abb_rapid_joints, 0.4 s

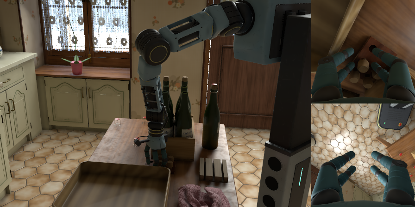R joints 109 110 -106 127 86 -95 -79, 308 -440 393, 0 0 -100, -10 99 0, 33, tips 19 -25 131, 19 25 131, -19 25 131, -19 -25 131. L joints 51 71 -121 97 -131 28 42, 238 397 37, 0 0 -100, 97 -22 0, 38, tips 18 27 131, 19 -27 131, -19 -27 131, -19 27 131. Torso joints 868. Base. Camera -685 1125 724, 74 -58 -34, -61 -79 1
T_ROB_R: MoveAbsJ [108.7,109.9,-105.6,126.6,86.1,-95.2,-78.5], vmax, fine, tool0;
T_ROB_R: g_MoveTo 33.2;
T_ROB_R: Set_thumb [18.8,-24.6,131.1];
T_ROB_R: Set_index [18.6,24.9,131.0];
T_ROB_R: Set_middle [-18.6,24.7,131.0];
T_ROB_R: Set_ring [-18.6,-24.8,130.9];
T_ROB_L: MoveAbsJ [51.0,71.3,-121.3,96.6,-131.1,27.8,42.0], vmax, fine, tool0;
T_ROB_L: g_MoveTo 37.5;
T_ROB_L: Set_thumb [18.5,26.9,131.0];
T_ROB_L: Set_index [18.6,-26.9,131.0];
T_ROB_L: Set_middle [-18.6,-27.0,131.2];
T_ROB_L: Set_ring [-18.6,26.7,131.0];
Set_torso [868.3];
Set_base [0.0,0.0,0.0];

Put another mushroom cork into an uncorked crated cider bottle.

T_ROB_R: g_MoveTo 32.9;
T_ROB_R: Set_thumb [18.9,-25.4,131.2];
T_ROB_R: Set_index [18.6,25.2,130.8];
T_ROB_R: Set_middle [-18.6,25.3,130.6];
T_ROB_R: Set_ring [-18.6,-25.3,130.9];
T_ROB_L: g_MoveTo 22.3;
T_ROB_L: Set_thumb [18.5,18.3,131.0];
T_ROB_L: Set_index [18.6,-18.8,131.0];
T_ROB_L: Set_middle [-18.6,-19.0,131.2];
T_ROB_L: Set_ring [-18.6,18.6,131.0];
